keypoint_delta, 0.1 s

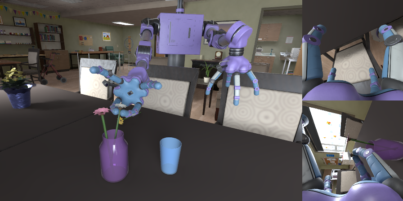R -92 193 512, -15 18 -97, 58 81 7, 135, tips 0 -141 158, 14 -1 180, -1 13 180, -140 0 160. L 398 210 814, 11 99 13, -97 8 23, 195, tips 0 110 179, 110 0 179, 0 -110 179, -110 0 179. Camera 1177, 1 31 95, 100 -2 0

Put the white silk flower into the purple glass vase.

R498510499509512502492487500t500499500i493506496m506493496r500500500 L500500500
